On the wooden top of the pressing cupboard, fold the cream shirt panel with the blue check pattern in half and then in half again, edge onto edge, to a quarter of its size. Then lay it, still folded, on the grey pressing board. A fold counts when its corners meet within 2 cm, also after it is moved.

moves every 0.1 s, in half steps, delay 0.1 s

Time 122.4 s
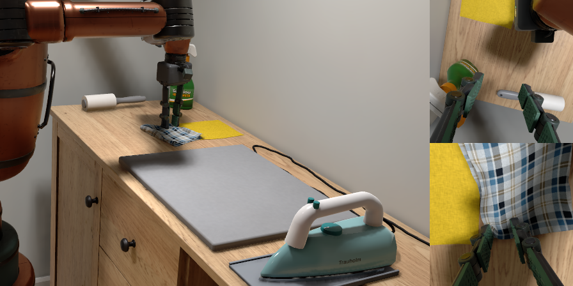C519 R480645721500600500431500427030e480555634 L473589754500600500414500449058e384519767

R521444470e513460471
R539446442
R556462416
R566482399
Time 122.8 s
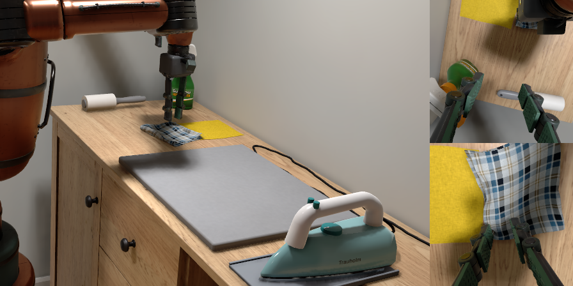C519 R483637717500600501431501427030e482550629 L472589754500600500414500449058e384519767

R568502395e533494404
R558524412e523502425 Le502494496
R542538436498500500500
R525542467
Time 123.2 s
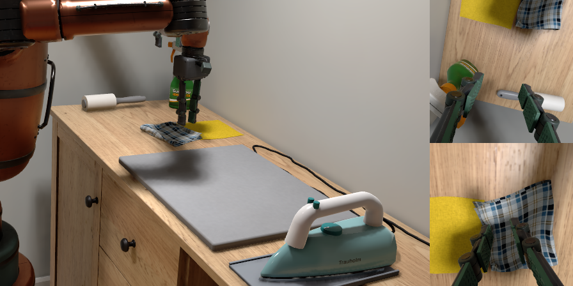C519 R494636700500600501431501428030e488548613 L473590753500600500414500449058e384520767

R513540487
R506536499
R502530502
R502518502
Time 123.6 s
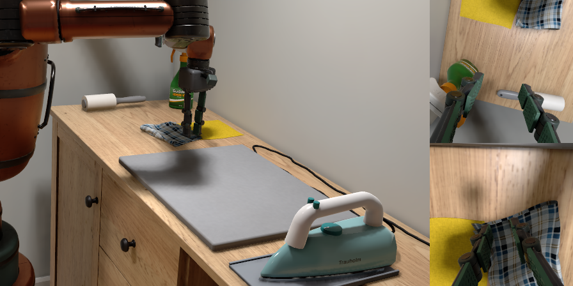C519 R497643696500600500431500427030e489551611 L473589754500600500414500449058e384519766

R502506500
R500488500
R500474500500498500503
R498458502500490500500
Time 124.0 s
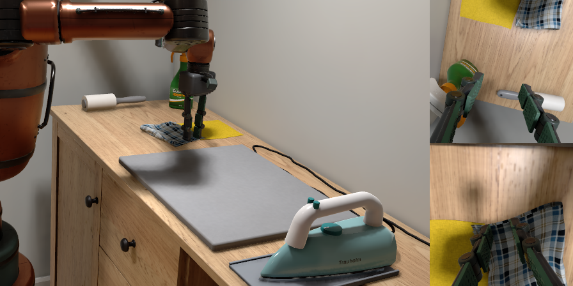C519 R498645697500600500431500427030e489552611 L473589753500600500414500449058e384519766

R496446504500480500503
R493446507500460500500
R491450511500444500500e496476504
R487458515500432500500e495480511
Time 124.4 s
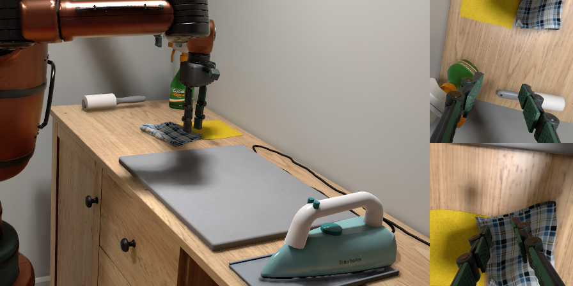C519 R497637697500600500439500421034e489549611 L473589753500600500414500449058e384519766

R486462517500426500504e494480517
R482468522500426500500
R480472524500428500500
R480478524500438500500
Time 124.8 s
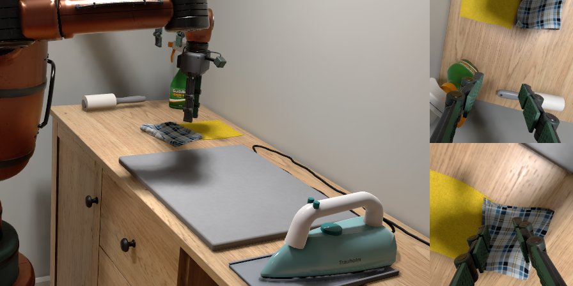C519 R495630700500600500476500403038e488545612 L473589753500600500414500449058e384518766

R482482524500450500500
R487490515500470500500
hold
hold
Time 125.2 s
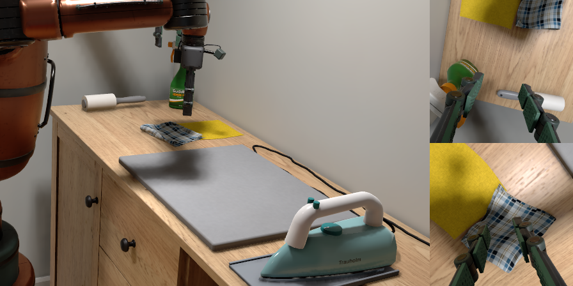C519 R492627704500600500507500400038e487545616 L473590754500600500414500449058e384518766

R500498500
hold
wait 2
R492504481
R486510459
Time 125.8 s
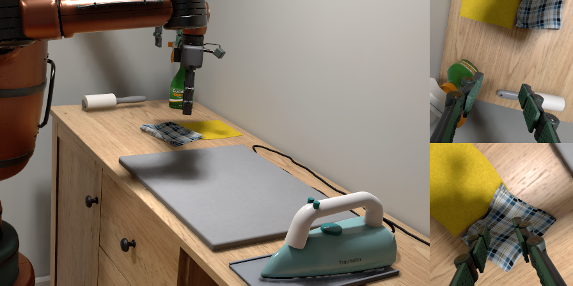C519 R492627704500600500509500400038e487545616 L473589753500600500414500449058e384518766

R478518436500504500500
R472526422500506500500
R470538415500508500500e515502424
R470546417500508500500e511504431
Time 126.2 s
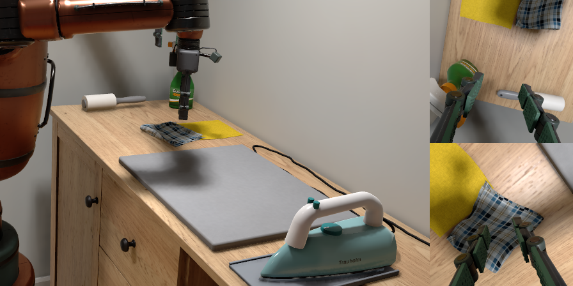C519 R489630696500600500507500400038e489545608 L473589753500600500414500449058e384518766

R475554432498508502500
R483556453498508502500
R490558475
R495552488
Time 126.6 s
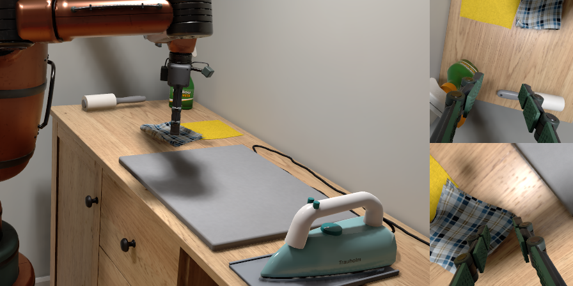C519 R485638684500600500502500400038e491547598 L473589753500600500414500449058e384519766

R498542496
R500526500
R499514506
R499510510500500500490
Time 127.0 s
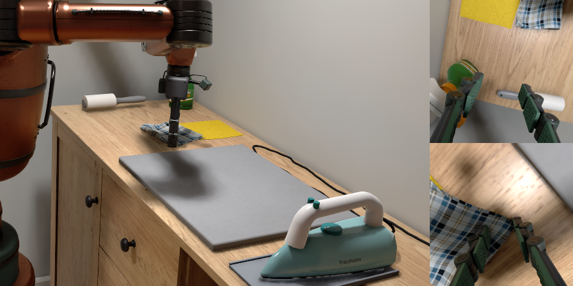C519 R484645683500600500501500400038e491552597 L473589753500600500414500449058e384519766

R499508514500500500490
R500508516500500500490
R499508514498500500490
R499508514498500500490
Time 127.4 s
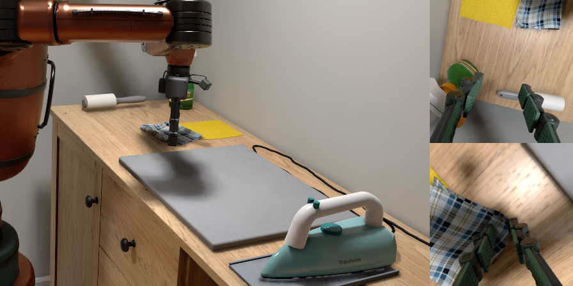C519 R484646685500600501501501400027e491552599 L472589753500600500414500449058e384519766

R499506512498500500490
R501500506500500500491
R501482488500498500492
R503460468500496500494
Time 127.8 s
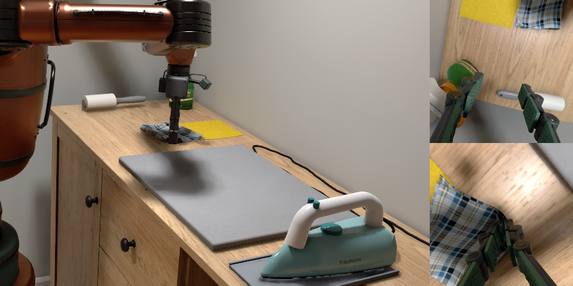C519 R484646687500600500501500400011e491553601 L472589754500600500414500449058e384519766

R509444445500490500500
R511442433500486500495e499454430
R511460445
R507478469
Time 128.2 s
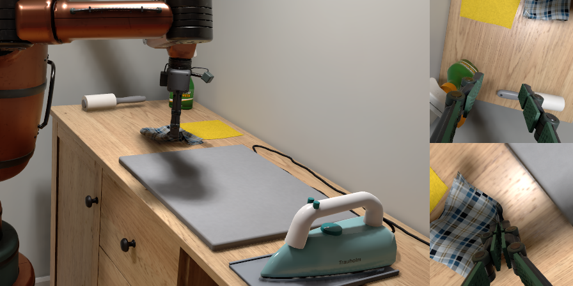C519 R485639680500600500506500400003e491548593 L473589753500600500414500449058e384519766

R501494490498498500500
hold
hold
hold
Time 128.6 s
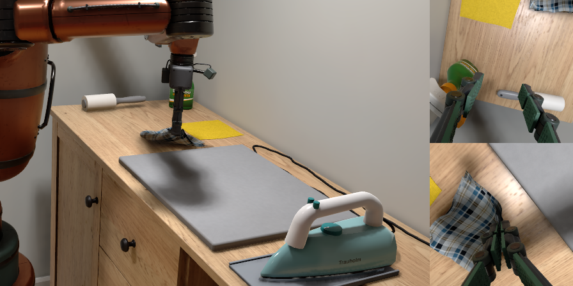C519 R486636676500600500508500400002e491545590 L473589754500600500414500449058e384519766

R510492475500492500500
R519484448500484500500
R532480416500476500500
R540482400500472500500
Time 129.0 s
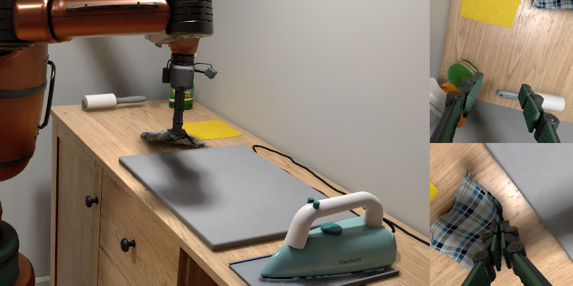C519 R487635673500600500512500401002e490544586 L473590754500600500414500449058e384519766

R546488391500470502500
R549492389500472502500e476484396
R553496388500476500500
R553498388498480500500
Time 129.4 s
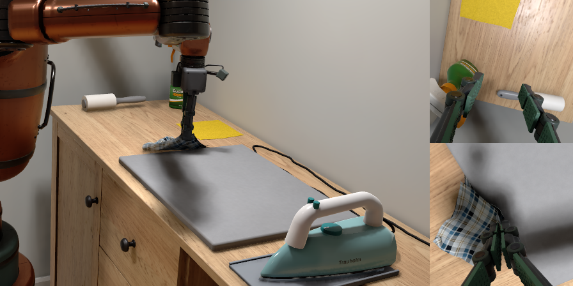C519 R495633656500600501528501404002e488543569 L473589753500600500414500449058e384519766

R553504388498484500500
R554512390498486500500
R554520392
R552528392500494498500e467500433
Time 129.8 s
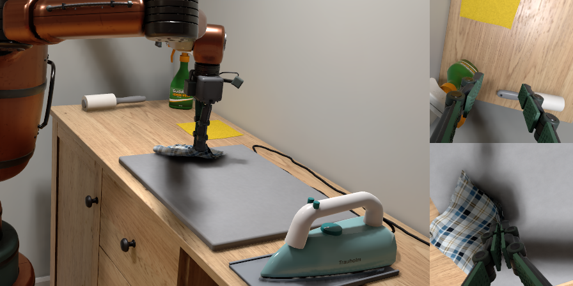C519 R504633637499600500538500408002e483541553 L473589753500600500414500449058e384519766

R548530395500496498500
R544530399
R538524414
R529516431500500500518
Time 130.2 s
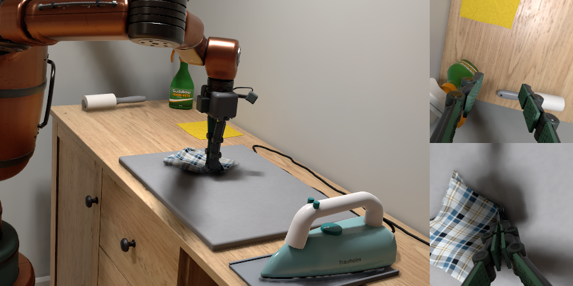C519 R513638619500600500541500409002e477542542 L473589753500600500414500449058e384518766

R518506456
R509498473498500500538
R507488485
R505480487
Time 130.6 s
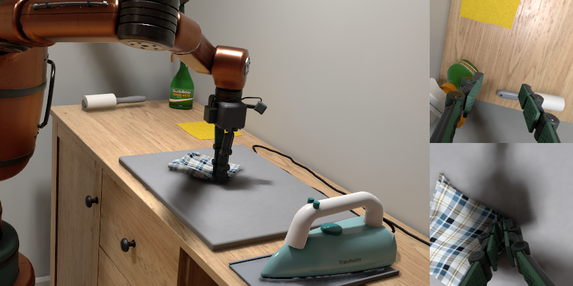C519 R517640610500600501541501409014e474542537 L473589753500600500414500449058e384519766

R505466487
R503452492500500500518
R502436502
R500426516500500500511
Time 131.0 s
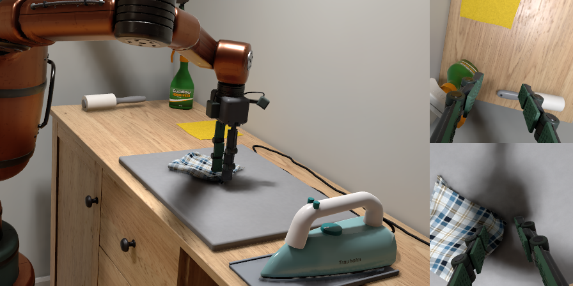C519 R518635608500600500541500409048e473540536 L473589753500600500414500449058e384519766

R498418542e506470522
R497418569500500500514e520476540
R495430591e532480559
R496444601500500500505
